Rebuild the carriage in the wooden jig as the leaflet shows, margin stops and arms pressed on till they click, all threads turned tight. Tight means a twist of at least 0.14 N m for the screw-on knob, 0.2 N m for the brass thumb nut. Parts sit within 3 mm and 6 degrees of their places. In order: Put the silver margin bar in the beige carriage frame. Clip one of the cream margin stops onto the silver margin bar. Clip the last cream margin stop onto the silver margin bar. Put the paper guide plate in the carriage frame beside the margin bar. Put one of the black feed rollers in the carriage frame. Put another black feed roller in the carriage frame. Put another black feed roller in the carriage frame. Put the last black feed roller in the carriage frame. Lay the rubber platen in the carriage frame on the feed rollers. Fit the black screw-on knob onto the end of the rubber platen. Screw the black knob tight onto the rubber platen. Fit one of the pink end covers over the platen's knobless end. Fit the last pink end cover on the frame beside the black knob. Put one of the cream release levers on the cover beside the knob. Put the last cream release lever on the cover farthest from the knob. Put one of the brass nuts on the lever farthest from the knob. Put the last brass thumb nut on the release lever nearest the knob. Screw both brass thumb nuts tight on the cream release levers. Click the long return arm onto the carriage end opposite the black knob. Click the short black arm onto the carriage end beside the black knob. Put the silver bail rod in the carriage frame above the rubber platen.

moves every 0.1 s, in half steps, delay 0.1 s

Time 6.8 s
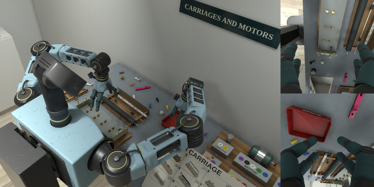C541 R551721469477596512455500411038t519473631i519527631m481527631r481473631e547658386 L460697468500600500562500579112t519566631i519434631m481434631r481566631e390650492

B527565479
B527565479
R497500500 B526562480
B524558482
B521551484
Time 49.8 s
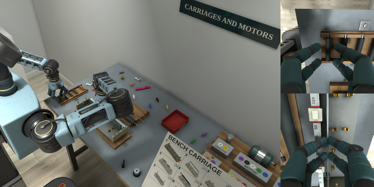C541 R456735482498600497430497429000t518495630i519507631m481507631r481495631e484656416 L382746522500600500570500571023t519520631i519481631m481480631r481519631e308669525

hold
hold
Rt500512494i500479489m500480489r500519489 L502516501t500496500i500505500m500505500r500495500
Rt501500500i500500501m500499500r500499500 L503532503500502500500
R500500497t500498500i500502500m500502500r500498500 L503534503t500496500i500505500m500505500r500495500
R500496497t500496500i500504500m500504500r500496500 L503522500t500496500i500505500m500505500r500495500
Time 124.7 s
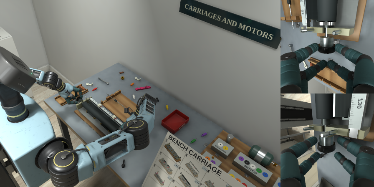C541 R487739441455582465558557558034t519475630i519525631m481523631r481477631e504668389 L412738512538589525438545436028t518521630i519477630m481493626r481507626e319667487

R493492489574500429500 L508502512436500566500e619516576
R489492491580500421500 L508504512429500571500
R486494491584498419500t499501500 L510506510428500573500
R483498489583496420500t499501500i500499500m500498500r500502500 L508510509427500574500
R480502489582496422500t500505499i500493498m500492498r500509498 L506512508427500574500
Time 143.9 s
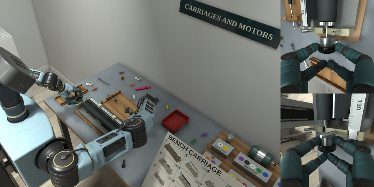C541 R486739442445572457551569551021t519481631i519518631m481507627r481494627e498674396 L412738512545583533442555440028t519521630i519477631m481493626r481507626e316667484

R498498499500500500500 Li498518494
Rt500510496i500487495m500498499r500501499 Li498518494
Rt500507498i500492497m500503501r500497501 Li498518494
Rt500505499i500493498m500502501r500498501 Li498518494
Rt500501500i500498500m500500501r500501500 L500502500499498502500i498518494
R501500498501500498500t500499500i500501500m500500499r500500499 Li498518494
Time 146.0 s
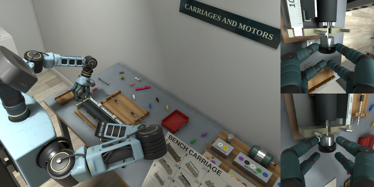C541 R484739441534581547558442558032t519476631i519524631m481524631r481477631e513653370 L414738514467581452442443442028t519521630i519477631m481493626r481507626e369670502

R501500498 Li497517495
Li497517495
Rt500504500i500495500m500495500r500504500 Li497517495
Li497517495
R498500499499500502500t500504500i500495500r500504500 L495502496502500501500i497517495
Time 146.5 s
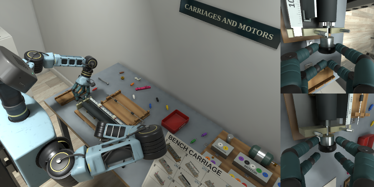C541 R485739441534581547558442558026t519479631i519522631m481521631r481479631e512653370 L414738514467582453442443442028t519521630i519477631m481493626r481507626e369670502

Rt500499500m500496500r500504500 Li497517495
Rt500501500m500499500r500500501 L495502496503500500500i497517495
R498498499497500503500t500504499i500493498m500495499r500504499 L495502496503500497500i497517495
R501498498490500510500t500505499i500492497m500494498r500506498 L494502495510502490500i497517495
R506500499465500531500 L492502494530502473500i497517495
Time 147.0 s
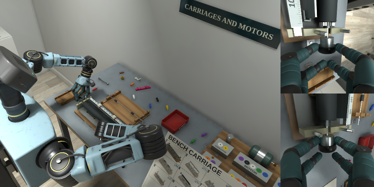C541 R485739441532583545559445559023t519480631i519519631m481515630r481484630e512653370 L414738514468583454442445440028t519521630i519477631m481493626r481507626e367669502

R509498502440500554500t500505499i500491498m500496499r500505499 L489500491552500452500i497517495
R509496508425502573500t500506499i500490498m500497499r500503499e493494518 L486500489566500435500i497517495
R511496512420502582500t500506498i500489497m500496499r500504499 L486502489571500429500i497517495
R511500512419502586500t499507498i500487496m500495498r500505498 L486504489574500429500i497517494
R511502512419500586500t499509497i500486496m500494498r500505498 L488506490573500430500i497518495
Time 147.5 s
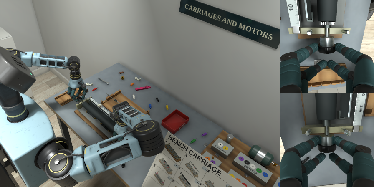C541 R486739441495600504571501571022t519480631i519518631m481510629r481489629e511650372 L413738513503599490430495429028t519521630i519476631m481493626r481507626e343666500

R507504511424500580500t499511496i500486495m500494497r500506497 L489506491566500435500i497518495
R506504508432500571500t500512496i500485495m500495498r500505498 L491506492559500440500i497518495
R503504505446500557500i500484494 L494506495546500453500i497518495
R500502503467500535500 L497504497530502470500i497517495
L498502499i497518494
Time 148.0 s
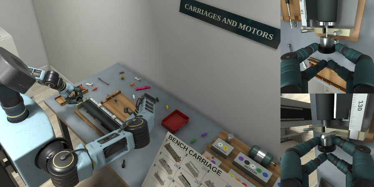C541 R486739442447574459552567553021t519480631i519518631m481506627r481493627e501670393 L412738512543584532441553439028t519521630i519477631m481493626r481507626e318667485

R498498499 Li497518494
R498498499500500500500 Li497517494
Li497517494
Rt500509497i500487496m500497499r500503499 Li497517494
Rt500503499i500495499m500499500r500501500 Li497517494
R498498499501500498500t500499500i500501500m500501500r500499500 Li497517494
R498498499503500497500t500497500i500503500m500503500r500497500 L500500500497500503500i497517494
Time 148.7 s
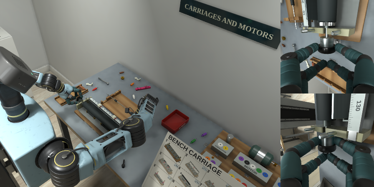C541 R486739442444571456550570551022t519480631i519519631m481507627r481493627e498674397 L412738512546582534442557442028t519521630i519477631m481493626r481507626e315666483

R500498497508500494500t500495500i500504499m500505500r500495500 L502500501494498508500i497517495
R499498494525500476500t500494500i500505499m500512502r500489502 L502500504479498522500i497517495
R498496493543500457500t500498500i500503500m500512503r500488503 L503500505464498538500i497517495
R495494491561502438500m500511503r500490503e568400395 L506498508447500552500i497517494
R492492491574502429500m500507502r500493502e553392394 L508500509435500563500i497518494
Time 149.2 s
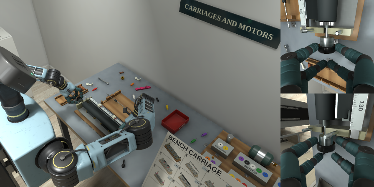C541 R486739442462588472562547563033t519475631i519524631m481519630r481481630e507664386 L412738512531593519435535433028t519521630i519476631m481493626r481507626e322667489

R488492490580500424500e535394400 L508500509430500570500i497518495e645494579
R486494489583498421500m500503501e515406422 L508502509428500573500i497518495
R485498487583498421500t500502500r500498500e502432453 L508504509428502573500i497518495
R483502486583496421500t500503500e503482477 L508508509427502574500i497518495
R481500492573496436500e509532492 L506508505438500563500i497518495
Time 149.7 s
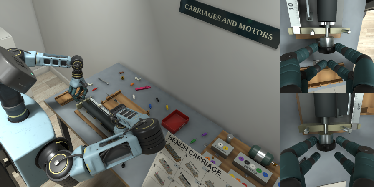C541 R486740440519594527566467567033t519475631i519524631m481524631r481476631e511646371 L413738513482593468434465433028t519521630i519477631m481493626r481507626e355667502

R482496500551498459500e511544499 L502506501460500540500i497517495
Rt499500500 L500504497482500519500i496517495
Rt500499500 L495502496i496517495
Li496517495
Li496517495
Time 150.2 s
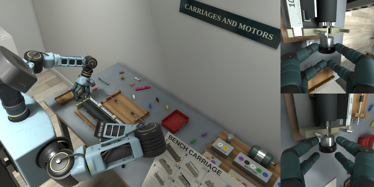C541 R484739441534581547558442558032t518476631i519525631m481524631r481476631e512652371 L414738514467581452443442442028t519521630i519477631m481493626r481507626e369670502

Rt500505500i500494500m500495500r500504501 Li496517495
Li496517495
Rt500505500i500494500m500494500r500505500 Li496517495
R500498497499500502500t500505500i500495500m500495500r500506500 L495502496503500500500i496517495
Rt500504499i500494498m500495498r500506498 Li496517495
R500498497497500503500t500507497i500487495m500490496r500510496 L495502496504500498500i496517495
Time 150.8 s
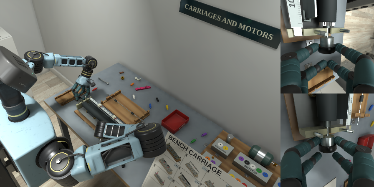C541 R485739441534582547558443558023t519481632i519520632m481517631r481482631e512652371 L414738514467582453443443441028t519521630i519477631m481493626r481507626e368670502

R501500498492500506500t500511496i500482493m500486494r500514494 L495502496508502494500i496517495
R504500501470500527500t500511496e500492490 L492502494525502476500i496517495
R509498502444500550500t500512496i500482493m500492497r500508497e502492488 L489500491547500455500i496517495
R511496506427502570500e500506503 L486500489563500438500t500489497i496517495
R511496509421502580500 L486500489573500430500i496517495
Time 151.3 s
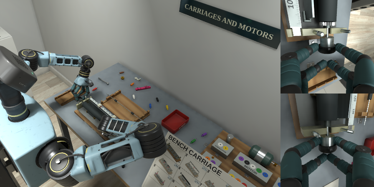C541 R485739441523591535564459565021t519482631i519519631m481506627r481493627e512650369 L414738513476590463437457436028t519521630i519477631m481493626r481507626e359667503

R511500512418502585500 L486502489574500429500i496517495
R511502512419502586500 L488504490572500427500t500490497i496518494
R510504510423500582500 L489506491567500433500i496518494
R508506509431502572500 L491506492561500438500i496518495
R505506507442500561500 L492506494550500448500i496518495
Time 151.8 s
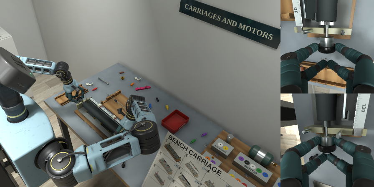C541 R486739442463589474563545563021t519481631i519518631m481506627r481493627e506666387 L412738512529594518434533433028t520521630i519477631m481493626r481507626e322667489

R500504503463500539500 L497504495533502465500i496517495
R500502500481500520500 Li496518495
Ri500484495 Li496518494
Li496518494
Li496518494
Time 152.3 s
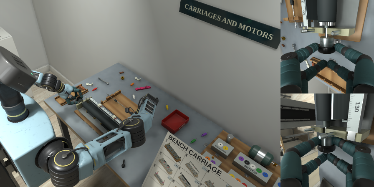C541 R486739442444571456549571551020t519481631i519517630m481506627r481493627e497675397 L412738512546582534442557442028t519521630i519476632m481493626r481507626e315666483

Rt500512496i500486495 Li496518494
R498500496501500498500t500505498i500494498m500498499r500502499 Li496518494
Rt500499500i500501500m500501500r500499500e502490501 L500500500500498500500i496518494
R498500496503500497500t500497500i500503500m500503500r500497500 L500500500499498502500i496518494
R498498496504500495500t500496500i500504500m500505500r500495500 L501500498496500505500i496518494
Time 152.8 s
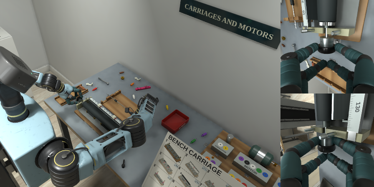C541 R486739442445571457550570551024t519479631i519519631m481507627r481492627e498673397 L412738512546582534442557441028t519521630i519476632m481493626r481507626e315666484

R498498496518500481500t500495500i500506500m500511502r500490502 L503500503483500517500i497518494
R498496493539500462500t500498500m500512503r500488503 L503498505467500535500i497518494
R496494492557500443500i500502500m500511503r500490503 L506498508452498549500i497518494
R493492489570500433500m500508502r500493502 L506498508442500558500i497518494
R489492491575500427500r500495501 L508500509437500562500i497518494e624494573
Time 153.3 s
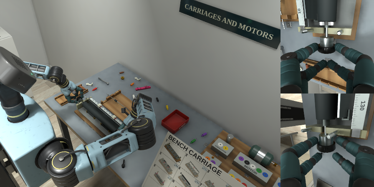C541 R486739442464590474564544564033t519475631i519524631m481520630r481480630e506664387 L412738512529594517434532433028t519521630i519476631m481493626r481507626e322667489

R488494490578500427500m500503501r500497501 L508502509434500565500i497518495e640492565
R484494492568498439500t500502500e510438441 L508502506445500555500i497518495
R484496495545498464500 L504502501464500538500i497518495
Rt500503499 Li497518495
Rt500501499 Li497518494
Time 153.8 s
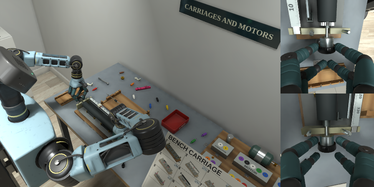C541 R485739441507598520569481570031t519476631i519524631m481524631r481476631e511647371 L413738513492597478431479430028t519521630i519476631m481493626r481507626e347666501

Li497518495
Rt500499500 Li497518495
Li497518495
Li497518494
Lt500491498i497518494
Li497518494
R498498496 Li497518494
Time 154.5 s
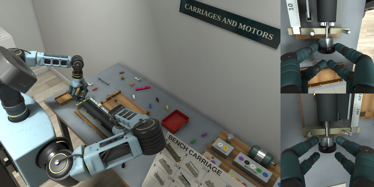C541 R485739441507598520569481570032t519476631i519524631m481524631r481476631e511647371 L413738513491597478432478430028t519520630i519476631m481493626r481507626e347666501

Li497518495
Li497518495
Li497518495
Li497518494
Rt500504500i500496500m500496500r500504500 Li497518494
R501500498498500499500m500495500r500505500 Li497518494
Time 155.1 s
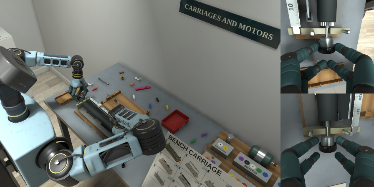C541 R485739441507598520569481570030t519477631i519523631m481523631r481477631e511647370 L413738513491597478432478430028t519520630i519476631m481493626r481507626e347666501

Rt500504500i500496500 Li497518494
R501500498497500500500t500504500i500496500m500495500r500505500 L497502497501500498500i497518494
Rt500499500i500496500 Li497518495
R501498498497500503500t500501500i500498500m500499500r500501500 L498502496504500498500i497518494
R503500497493500505500t500505499i500492498m500494498r500506498 L498502496507500495500i497518494
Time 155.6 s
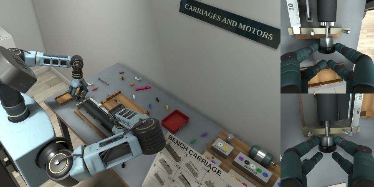C541 R485739441507598519569482570025t519479631i519520631m481517631r481483631e511647371 L413738513492597479431479430028t519521630i519476631m481493626r481507626e347666501

R504500498480500518500t500510497i500487495m500488495r500512495 L494502495517500485500i497518494
R506500502466500532500t500512496i500484494m500486494r500514494 L492502494530500473500i497518494
R507500504456500544500 L491504492539500462500i497518494
R506502502452500549500t500512496i500485495m500494498r500506498 L494504492541500459500i497518494
R503500503464500538500 L495502493531500468500i497518495
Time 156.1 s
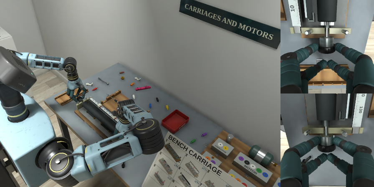C541 R485739442485599496570513571020t519480631i519517630m481506627r481494627e510653376 L413738512511599498430506429028t519520630i519476631m481493626r481507626e334666496

Li497518495
Li498519494
Li498519494
Li498519494
Li498519494
R500500497 Li498519494
Ri500488497 Li498519494
Li498519494
Rt500513495 Li498519494
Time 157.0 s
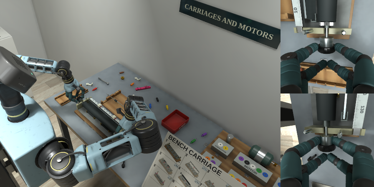C541 R486738442476596488568525569019t519481631i519517630m481506627r481494627e510656378 L413738512518598505431517430028t519520630i519476632m481493626r481507626e330666494

Rt500508497i500492498m500497499r500503499 Lt499487496i498525490m500506497r500494497
R500502497t500502500i500498500m500499500r500501500 Lt499480492i498535483m500516491r500484491
R500504497501500498500t500498500i500501500m500502500r500498500 Lt500479491i498537482m500517490r500483490
R498504496503500497500t500496500i500504500m500504500r500496500 Lt500477491i498538481m500518490r500482490
R502504491508500491500t500493500i500507500m500510501r500490501 Li498537481
R510502482522500476500t500484500i500518501m500521503r500479503 Li498537481
